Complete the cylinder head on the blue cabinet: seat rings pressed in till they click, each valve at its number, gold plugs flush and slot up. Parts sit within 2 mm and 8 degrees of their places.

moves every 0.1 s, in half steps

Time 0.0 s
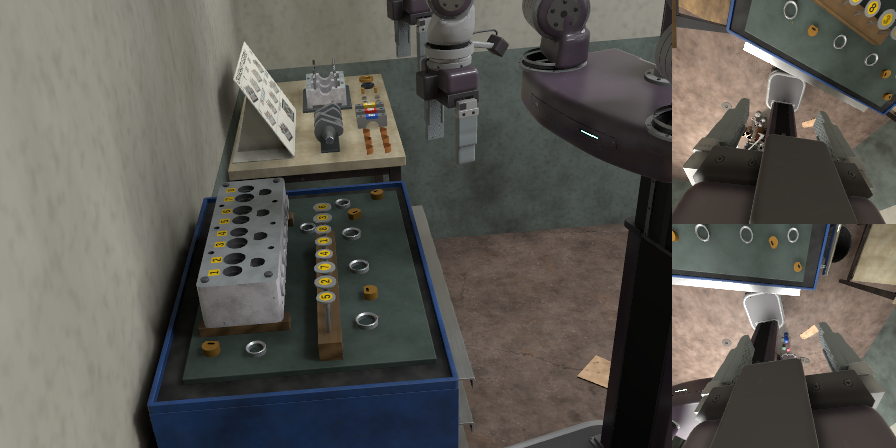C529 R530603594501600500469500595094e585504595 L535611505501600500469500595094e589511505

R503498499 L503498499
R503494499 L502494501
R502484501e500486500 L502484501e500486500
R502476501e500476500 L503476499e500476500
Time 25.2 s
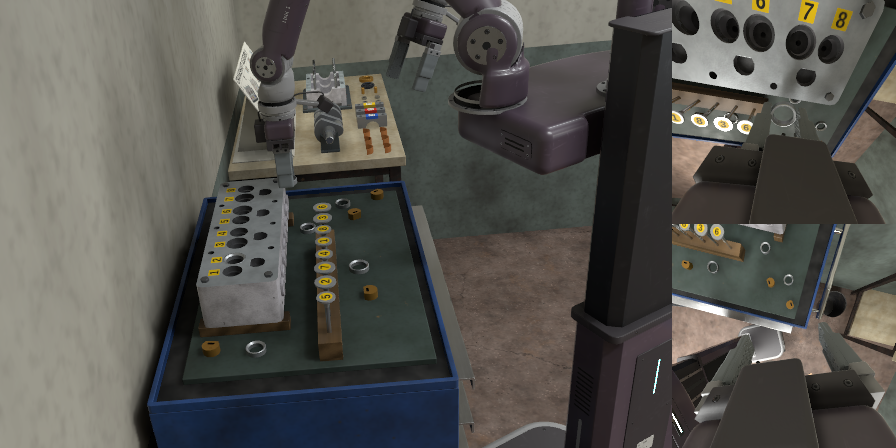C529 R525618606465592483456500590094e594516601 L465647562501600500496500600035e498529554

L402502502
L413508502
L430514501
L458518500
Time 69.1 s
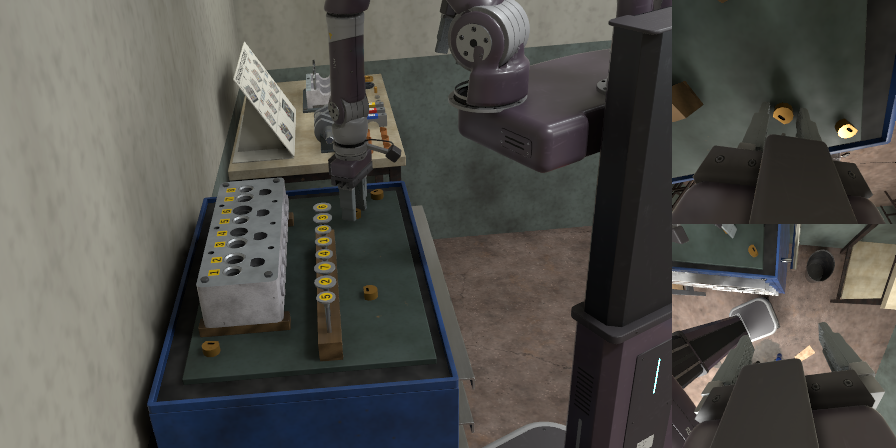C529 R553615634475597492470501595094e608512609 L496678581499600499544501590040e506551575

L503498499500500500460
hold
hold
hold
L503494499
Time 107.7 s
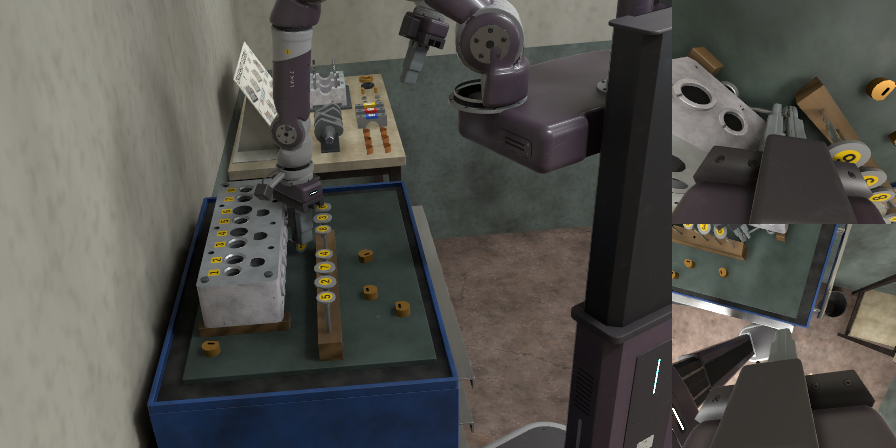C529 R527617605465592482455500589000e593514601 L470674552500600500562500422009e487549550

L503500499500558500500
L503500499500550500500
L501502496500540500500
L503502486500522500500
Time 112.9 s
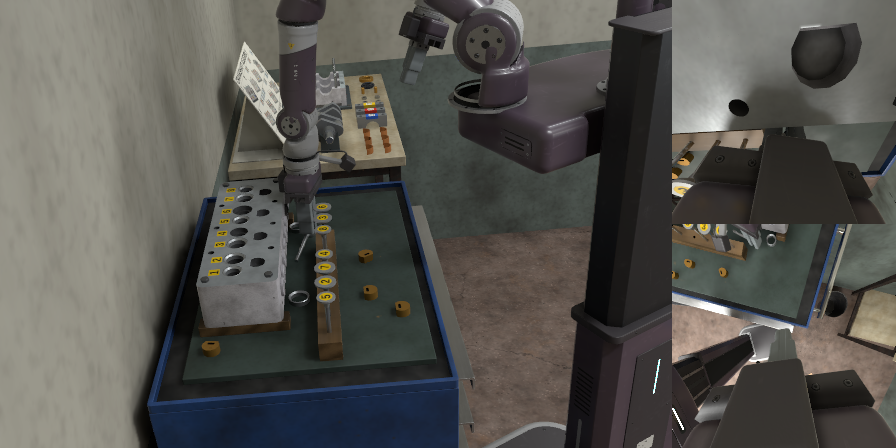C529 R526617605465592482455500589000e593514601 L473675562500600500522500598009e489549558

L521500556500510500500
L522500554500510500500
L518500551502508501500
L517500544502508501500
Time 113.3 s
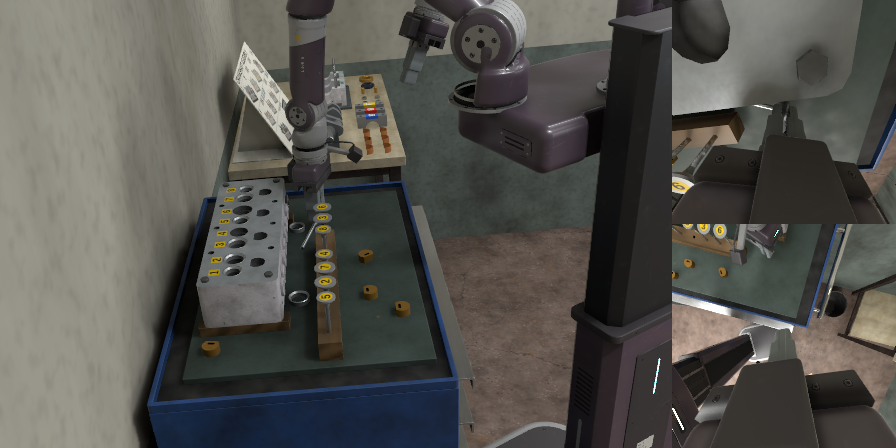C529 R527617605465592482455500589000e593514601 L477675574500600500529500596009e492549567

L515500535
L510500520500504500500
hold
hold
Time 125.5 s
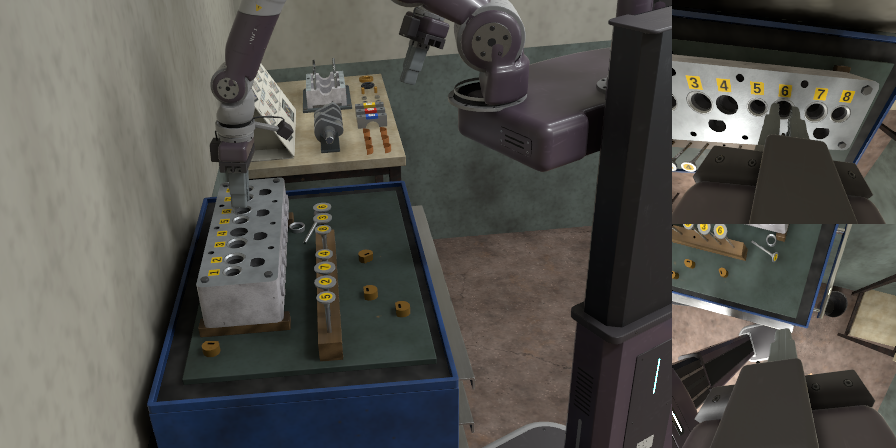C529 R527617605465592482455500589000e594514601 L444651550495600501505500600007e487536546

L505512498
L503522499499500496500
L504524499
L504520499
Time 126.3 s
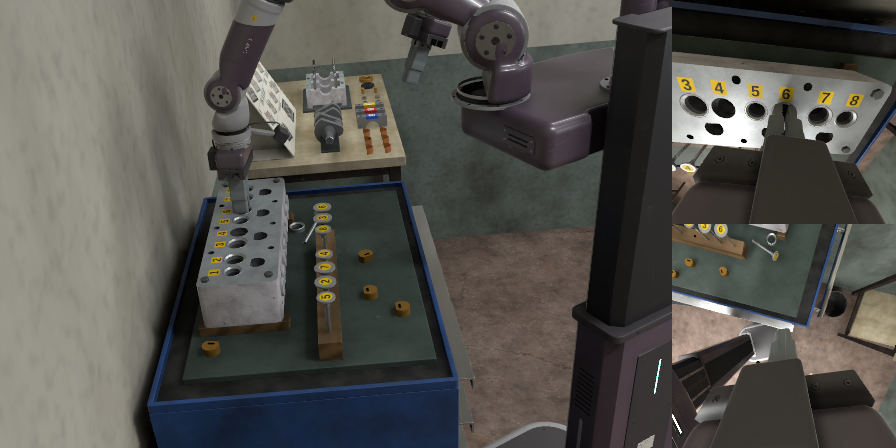C529 R528617605465592482455500589000e593514601 L444655550499600500505500600007e484541547

hold
L504518499
L504504499
L509478503
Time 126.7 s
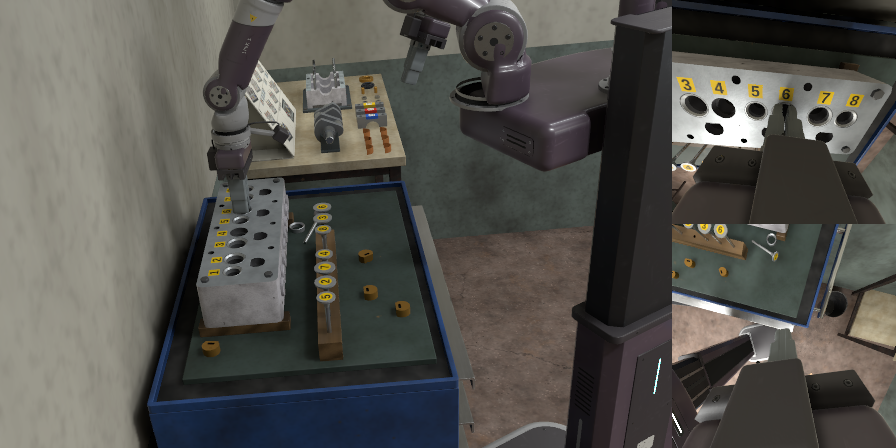C529 R527617605465592482455500589000e593515601 L444655550500600500505500600007e485541547

L518452510
L540442531501500503500
L567452551501500504538
L580474564500500506500
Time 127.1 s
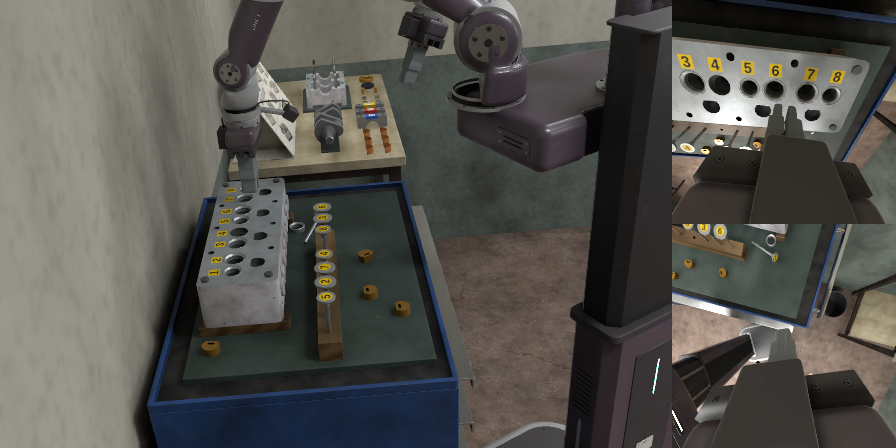C529 R526617605465592482455500589000e594514601 L451645556499600500504500600019e492530550

L579496565502500507500
L572524561502500505500
L564546554501500503500
L548570540
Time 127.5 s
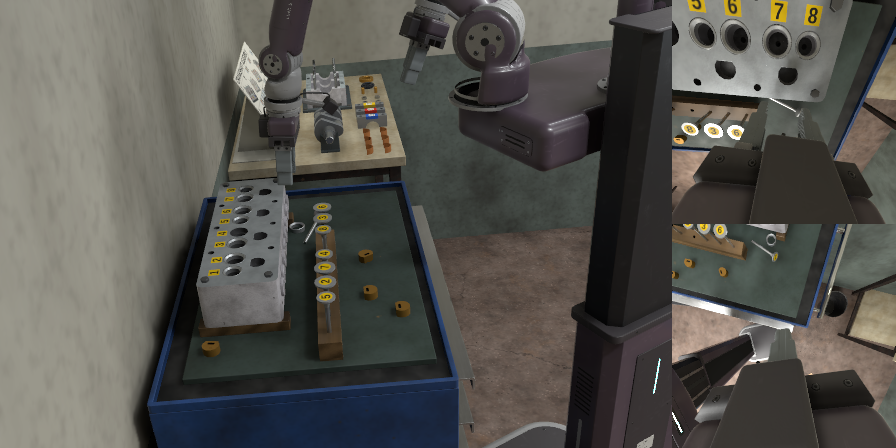C529 R527617605465592482455500589000e593514601 L465648567494600500504500600045e497528560

L528586522
L516588510
L509576503
L508554501
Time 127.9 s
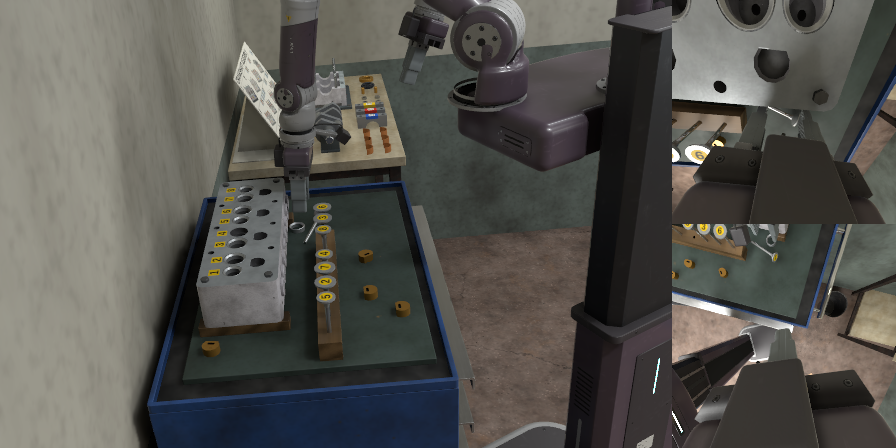C529 R526617605465592482455500589000e594514601 L469667572495600500504500600045e491542565

L504532499501502503500
L498516499501502509500
Re498504499 L494508500501500515500e535522491
L494506500500500517500
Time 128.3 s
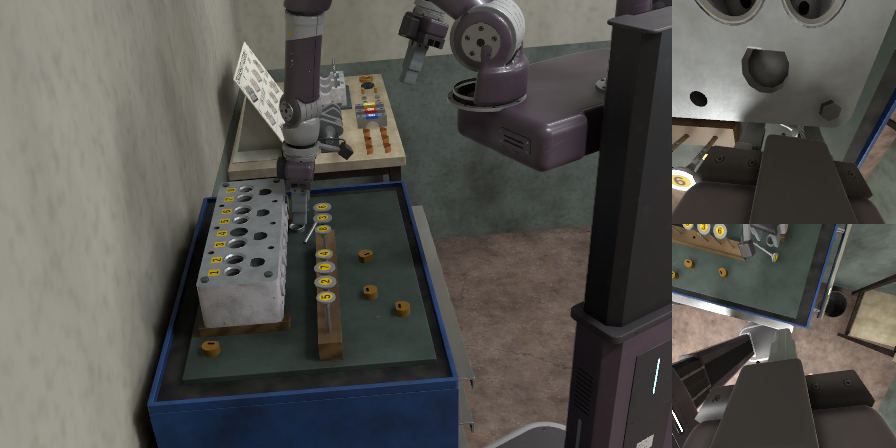C529 R526617605465592482455500589000e594514601 L469672572489599501505500600045e494548565

L496506499501500515500
L499504496501498511500
hold
hold
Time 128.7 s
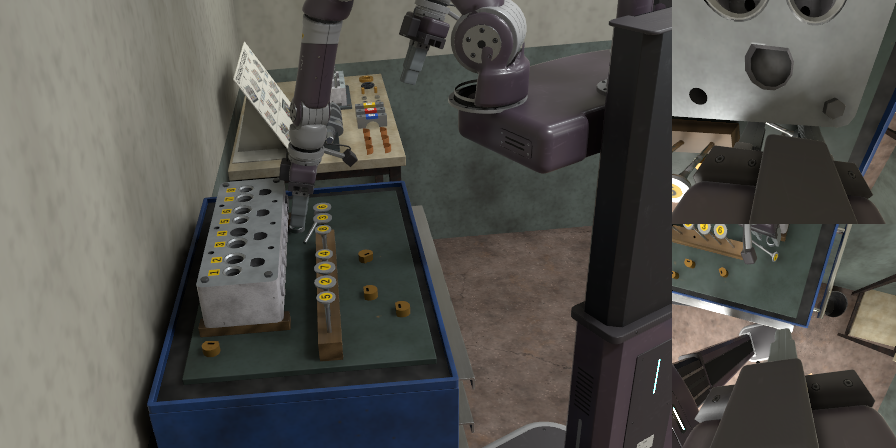C529 R527617605465592482455500589000e594515601 L468673572482598501504500600045e501551562

hold
hold
hold
hold
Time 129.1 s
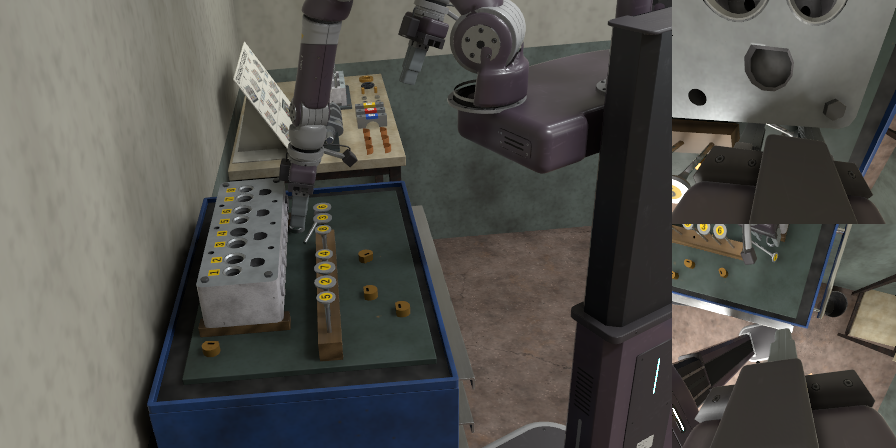C529 R526617605465592482455500589000e594515601 L468674572482598501504500600045e501551562

L504506499
L506514500500502500500
L504518499
L503516499
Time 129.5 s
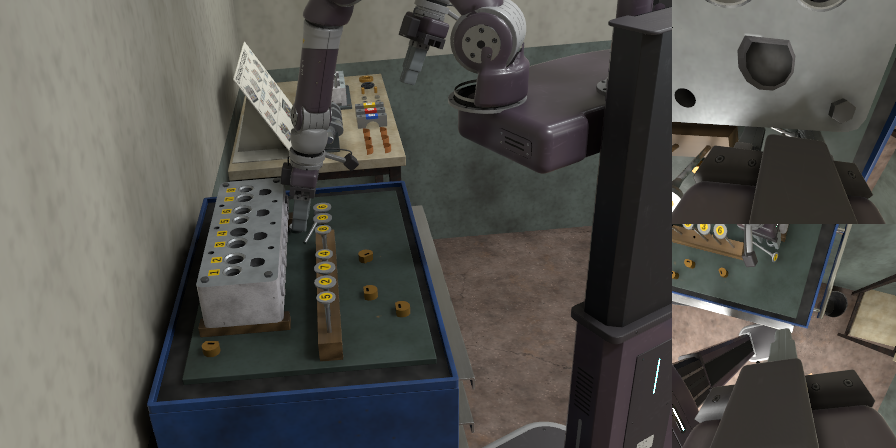C529 R526617605465592482455500589000e594515601 L468676572482598501505500600045e501554562

L502510501
L504504499
L504500499
hold
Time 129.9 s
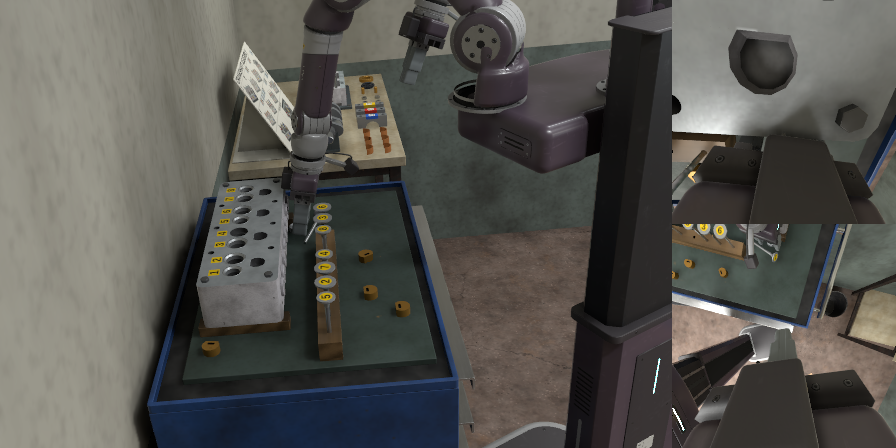C529 R526617605465592482455500589000e594515601 L468678572482598501505500600045e501556562

L503498499500500500460
L503498499500500500460
L503498499500500500469
hold
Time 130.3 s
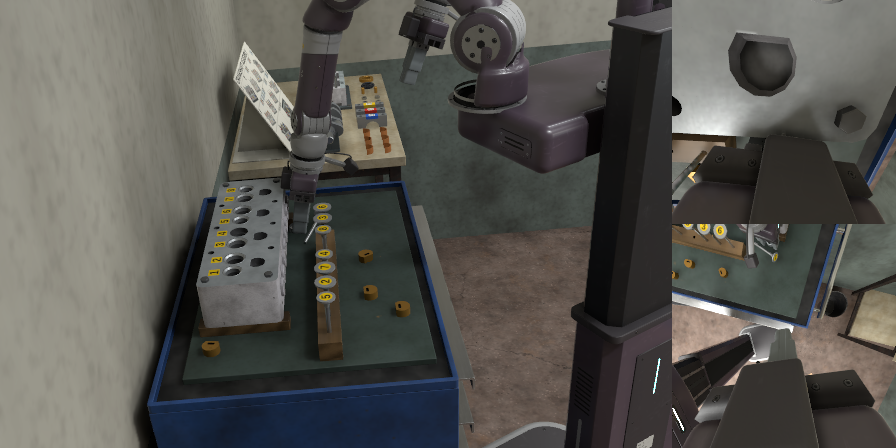C529 R526617605465592482455500589000e594515601 L468678572482598501505500600031e501556562

hold
L506494500499500497500
L508490501500500494500
L508488501501500492500
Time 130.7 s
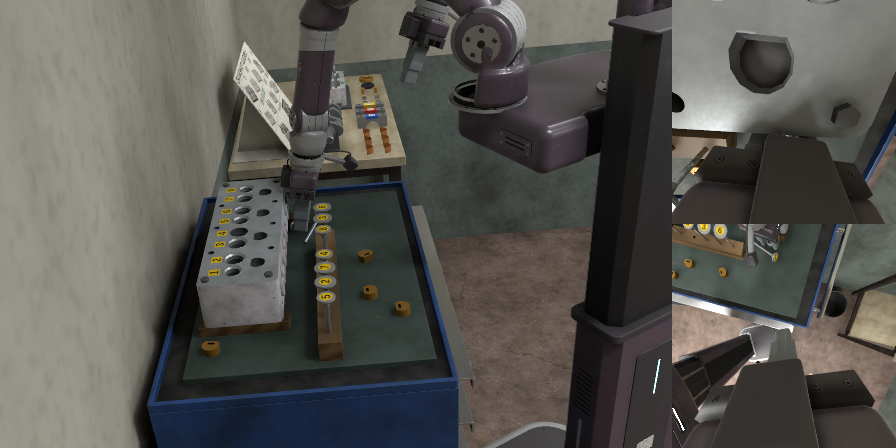C529 R527617605465592482455500589000e594515601 L469677572484599501505500600031e499554563

L509488499501500492500
L507482498499500496500
L507472498
L504446499
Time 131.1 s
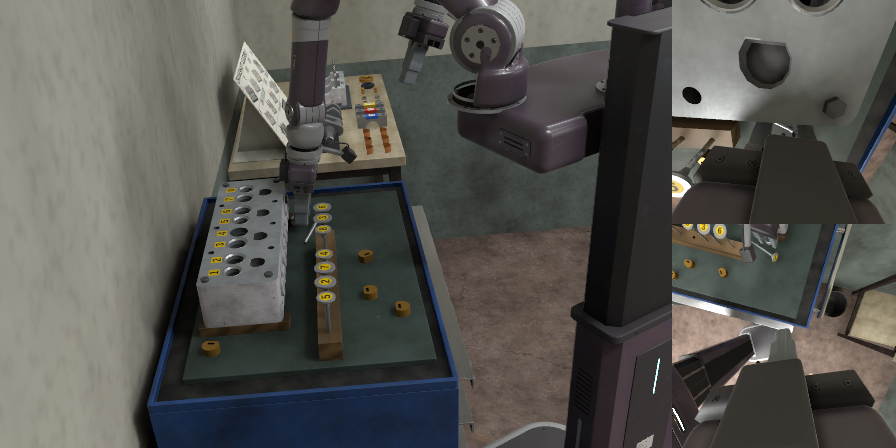C529 R526617605465592482455500589000e594515601 L469674572488599501505500600031e496549564

L505424498499500502500
L502406494
L496396486499500502500
L488400468499500502500
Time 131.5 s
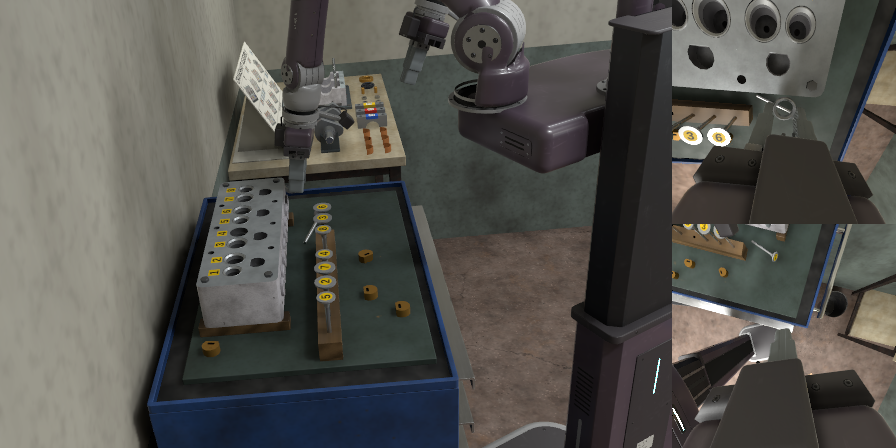C529 R527617605465592482455500589000e594515601 L468652570486599501505500600031e498531562

L478416448499500502500
L466442427499500502500
L457466411
L451484403499500502500
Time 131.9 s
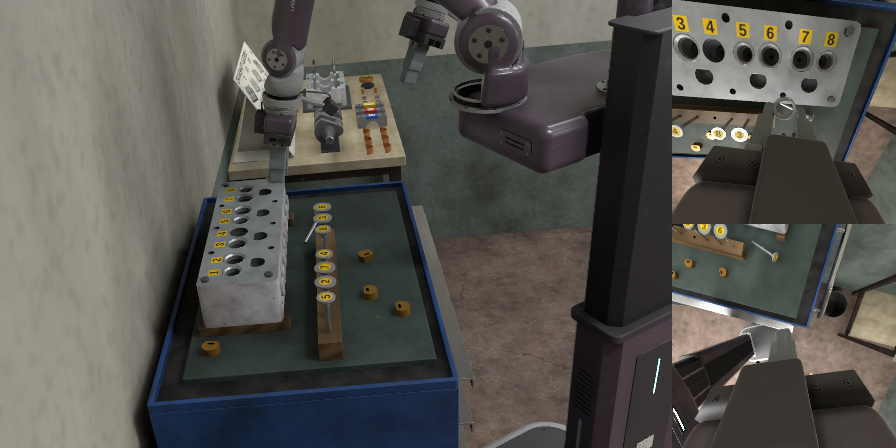C529 R526617605465592482455500589000e594515601 L460642555485599501505499600031e499521551

L448494399499500504500
L451502398
L454508401499498504500
L462526419
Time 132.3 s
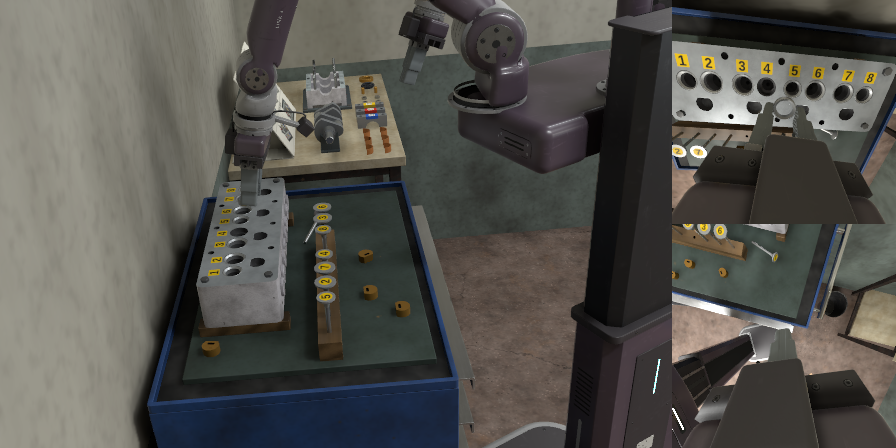C529 R526617605465592482455500589000e594515601 L450643535483599502505499600031e495525538

L472542441499500504500
L486542468
L496530486
L501514496
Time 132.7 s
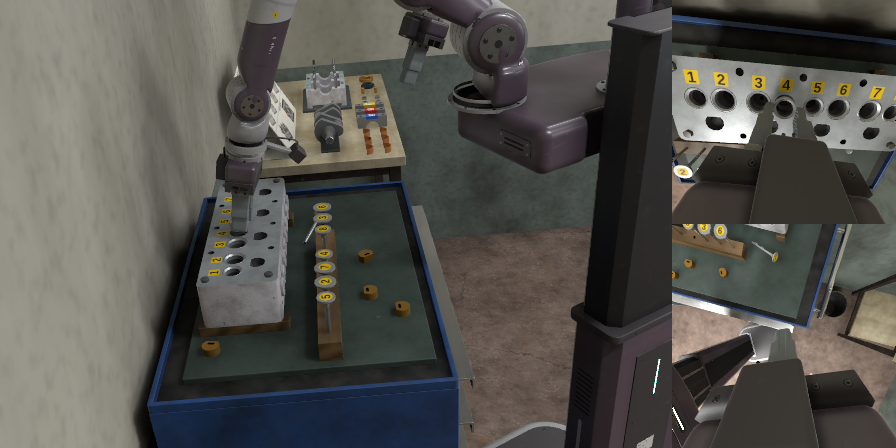C529 R526617605465592482455500589000e594515601 L447651529482598501505500600031e490532532

hold
hold
hold
hold
L502502501
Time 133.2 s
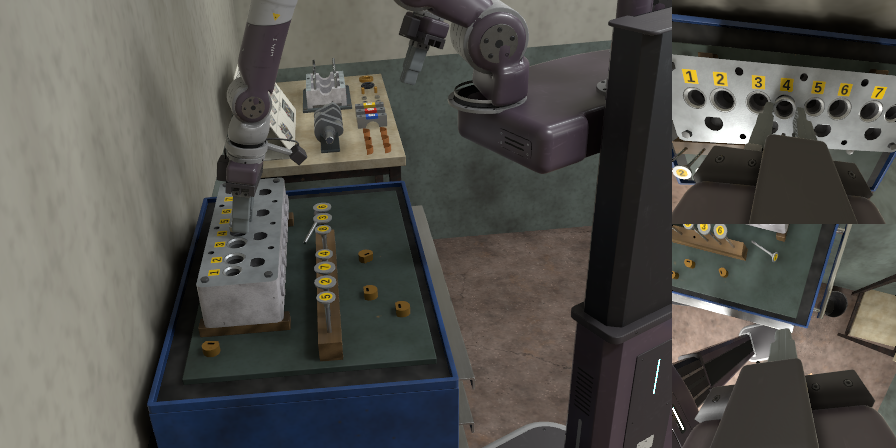C529 R527617605465592482455500589000e594515601 L447651529482598501505500600031e490533532

L504506501
L504508501
L502508501
L503508499
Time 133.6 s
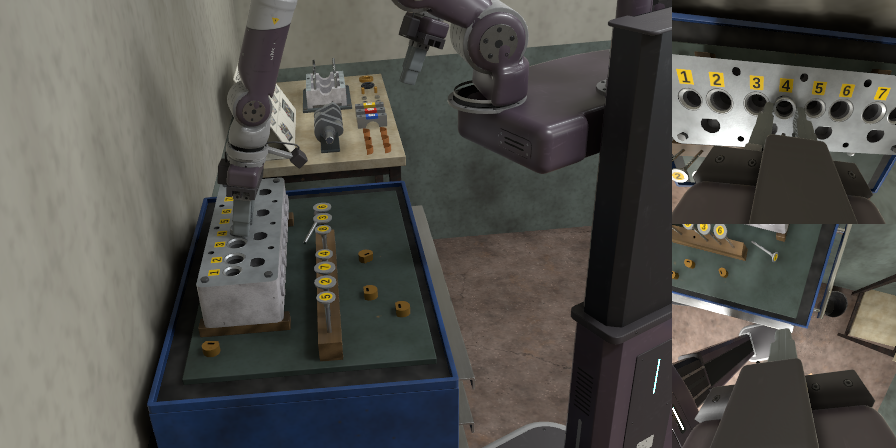C529 R526617605465592482455500589000e594515601 L447653529482598501505500600031e489534532

L503508499
hold
hold
hold
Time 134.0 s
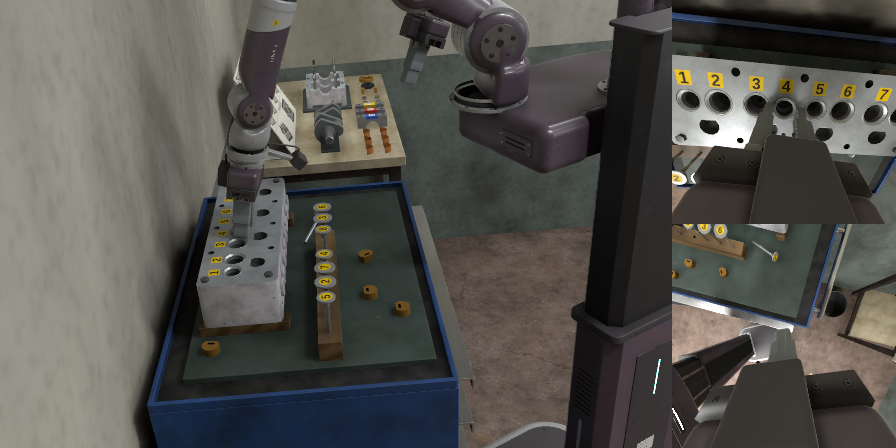C529 R527617605465592482455500589000e594515601 L447654529482598501505500600031e488535532

L504504499500500500510
L504504499500500500507
hold
hold
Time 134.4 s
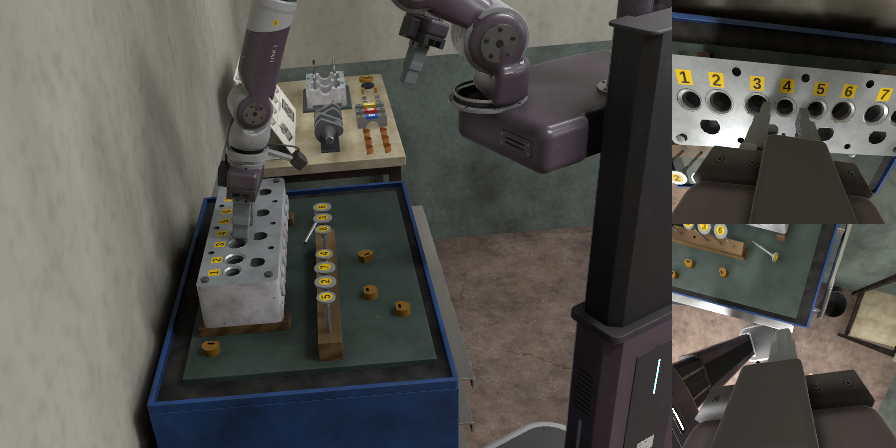C529 R527617605465592482455500589000e594515601 L447654529482598501505500600038e488535532

L504502501
L504492501
L503480503
L497478501499500491500
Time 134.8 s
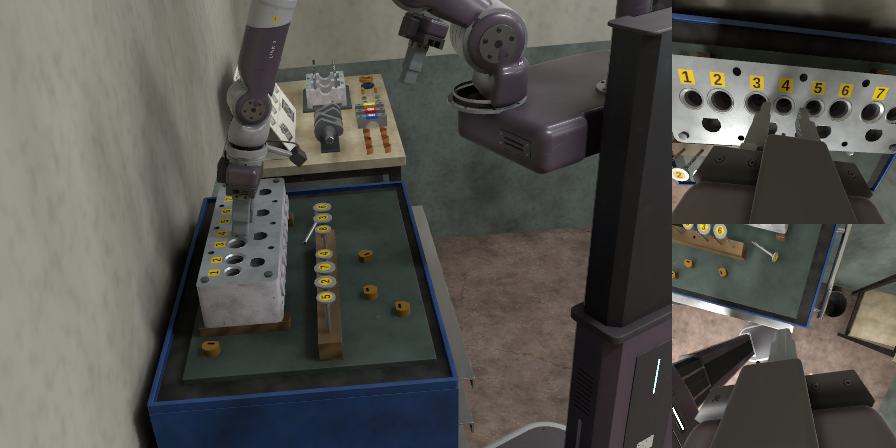C529 R526617605465592482455500589000e594515601 L447652529483599501505500600038e489533532

L496488499498500480463
L494496498498500476500
L494502498497500478500
L496512499499500485500
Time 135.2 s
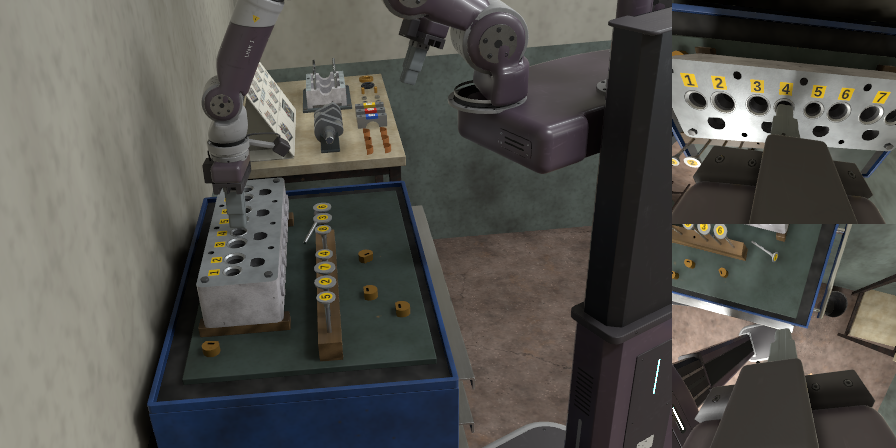C529 R526617605465592482455500589000e594515601 L445651529497600500505500600000e487536533

L500522500
L504524499
L504522499
L504524499
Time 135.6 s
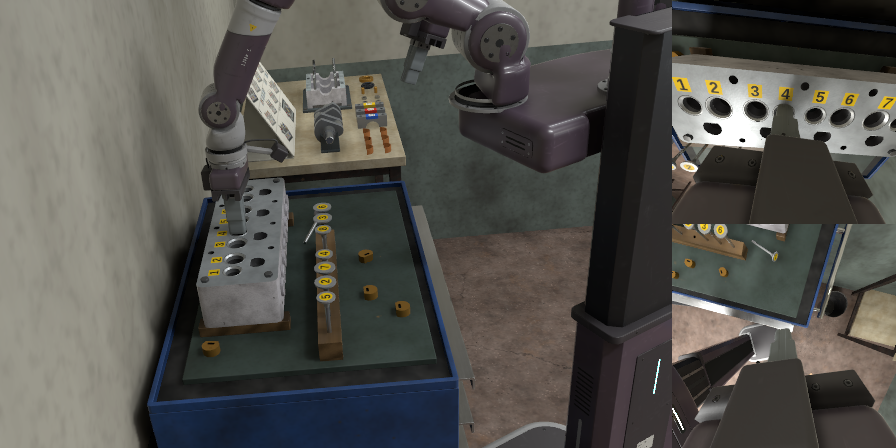C529 R527617605465592482455500589000e594514601 L445655529499600500505500600000e485540533

L504530499
hold
hold
hold
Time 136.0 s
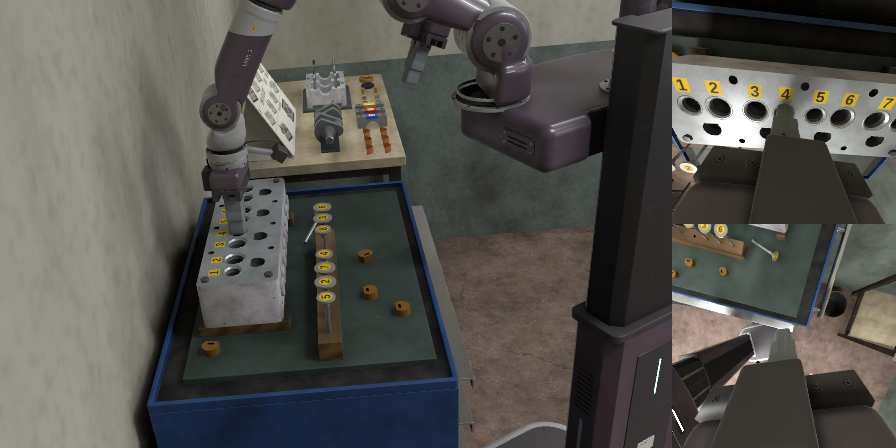C529 R527617605465592482455500589000e593515601 L445655529499600500505500600000e484541533

L504518499
L506504500501502498500
L509476505500510500500
L516450514500524500500
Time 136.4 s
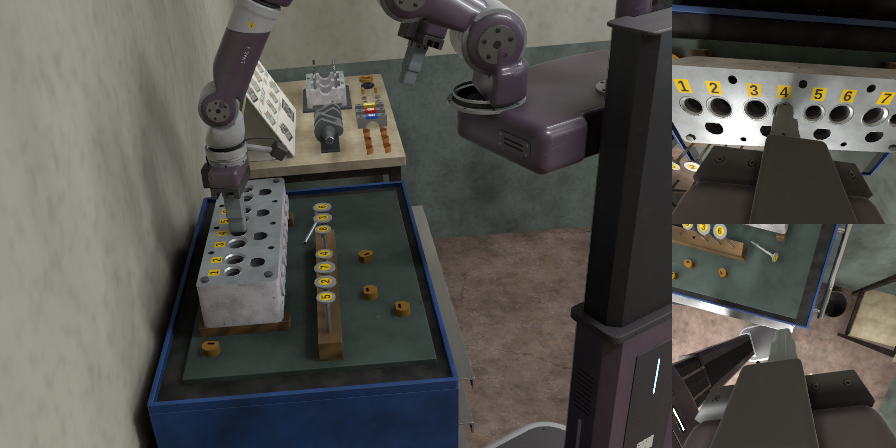C529 R526617605465592482455500589000e594515601 L445652530500600500510500599000e486539534

L534440543500548500500
L557454573498568499540
L566476591498578499540
L566492597500582500529
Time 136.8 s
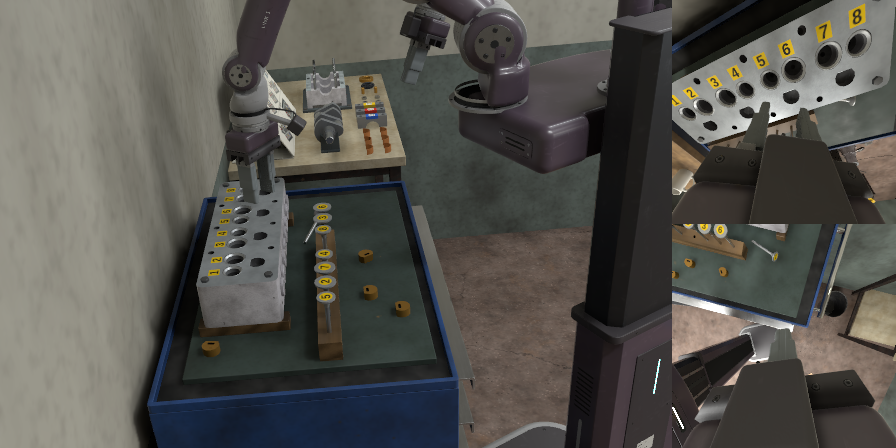C529 R527617605465592482455500589000e594514601 L456644545499600499557501582042e493528542

L565500599501584498500
L566506597501584498500
L565526592503584499500
L561546587502584501500
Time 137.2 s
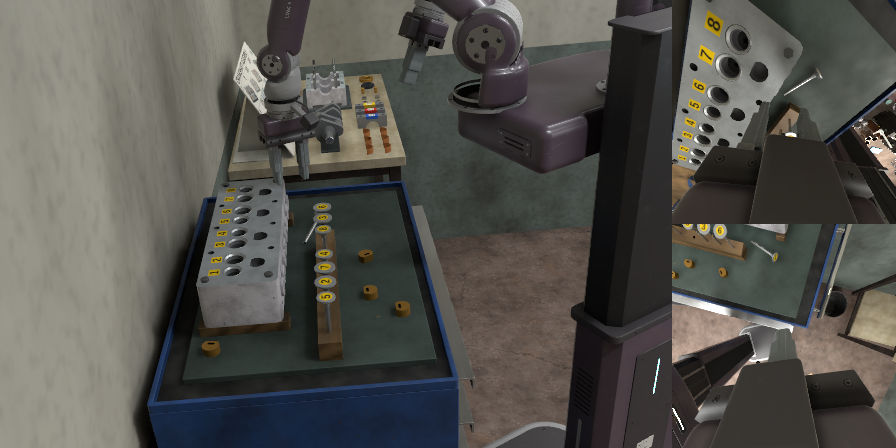C529 R526617605465592482455500589000e594515601 L469648565500600500594500535042e497526556

L556566577500584500500
L549578568501582498500
L537580551503572499500
L525572532502558501500
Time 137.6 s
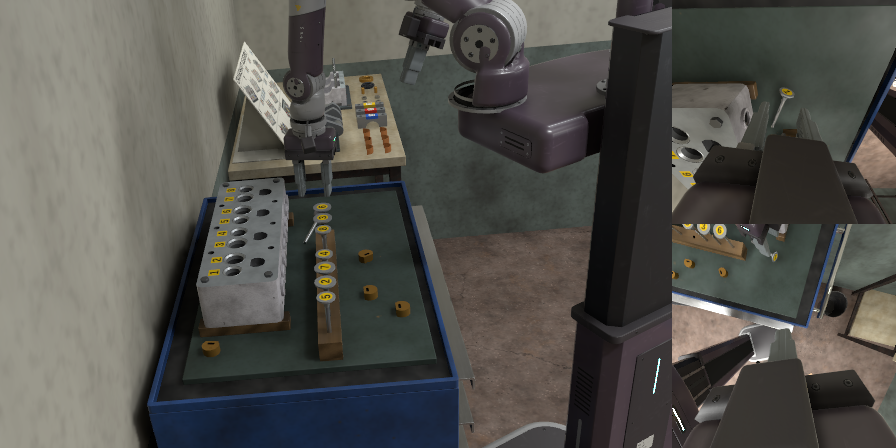C529 R527617605465592482455500589000e594515601 L477662577500600500599500485042e494537569

L514552515502534501500
L509532505502514501500
L504514499
hold
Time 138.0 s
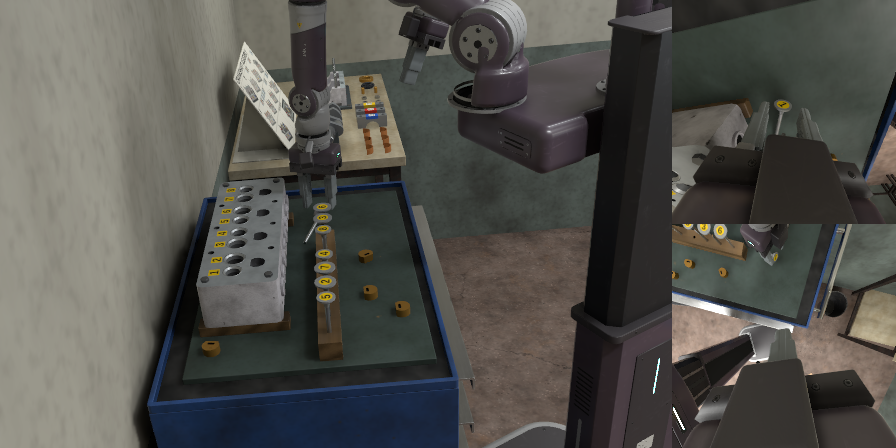C529 R526617605465592482455500589000e594514600 L478670579500600500595500469042e492544572

hold
hold
hold
L502512501499504502500
L500524500499508502500
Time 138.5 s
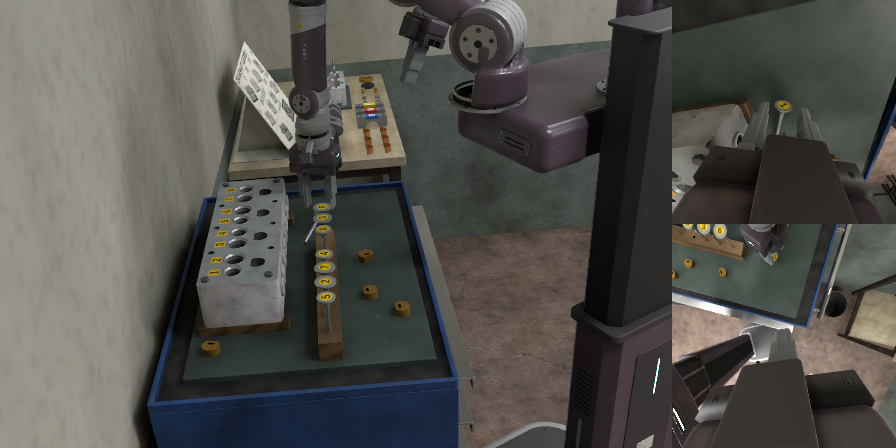C529 R526617605465592482455500589000e594515601 L478671579500600500595500469042e491545573

L501526498
L501520498
L503514499
L502506501
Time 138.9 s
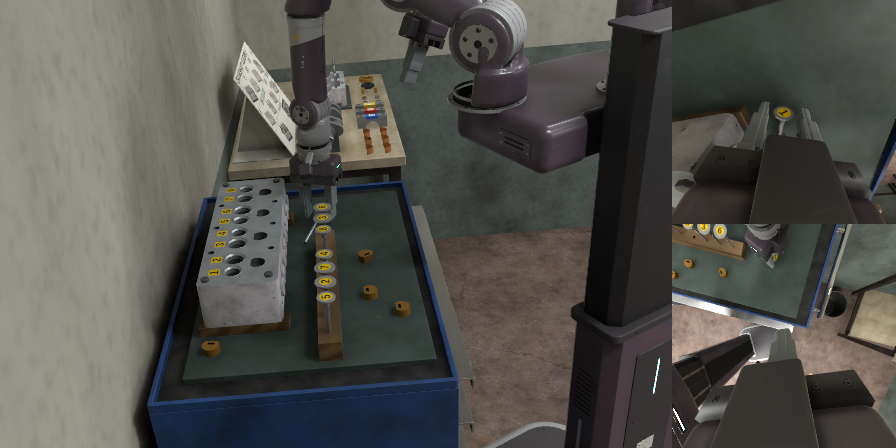C529 R526617605465592482455500589000e594515601 L478676579500600500594500466042e490550573

hold
hold
L503498499500500500460
L503498499500500500460
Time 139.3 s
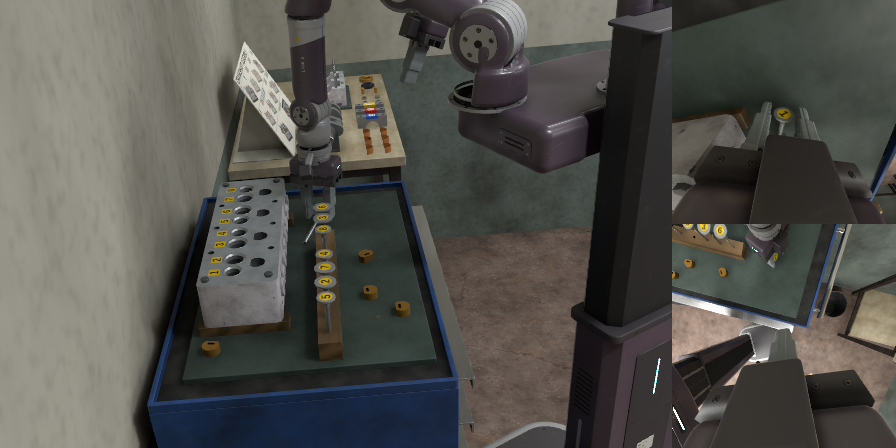C529 R527617605465592482455500589000e594515601 L478677579500600500594500466036e489550573

L503498499500500500464
hold
hold
L503494499
L503486499
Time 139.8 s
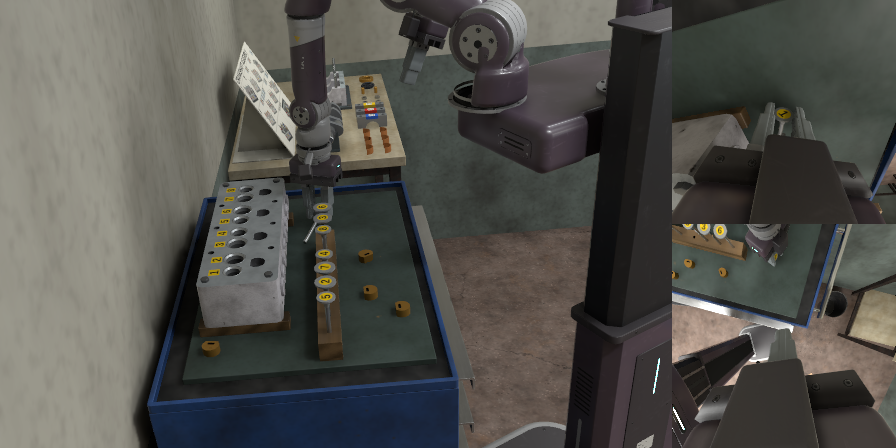C529 R526617605465592482455500589000e594515601 L478676579500600500594500466027e490550573

L503474499
L504466499
L504474499
hold
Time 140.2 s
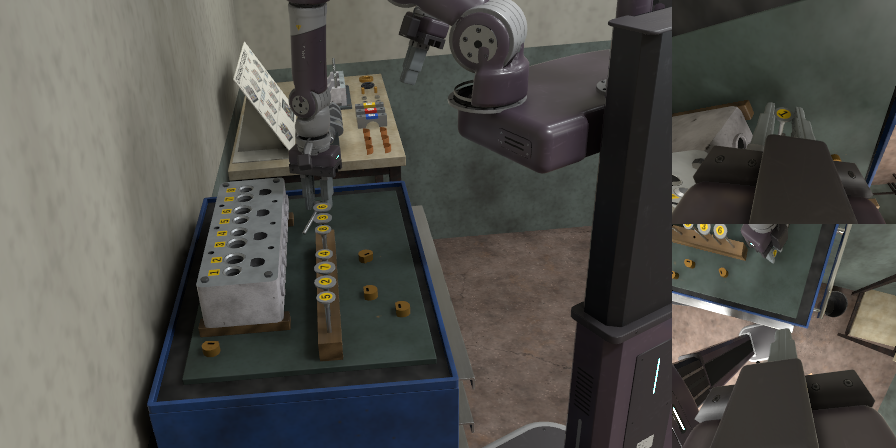C529 R527617605465592482455500589000e594515601 L478671579500600500594500466027e491545572

hold
hold
hold
L502484501
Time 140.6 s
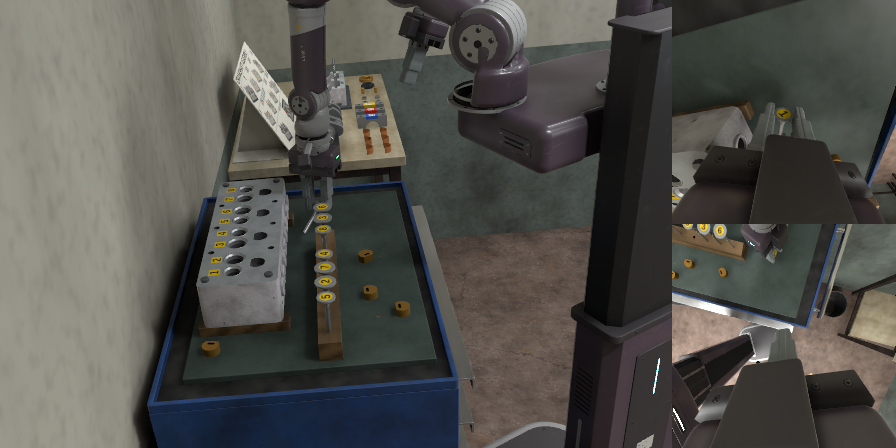C529 R526617605465592482455500589000e594515601 L478671579500600500594500466027e491545572

L499470502500498500500
L493448508500494500500
L486428516500490500500
L476410526500486500500
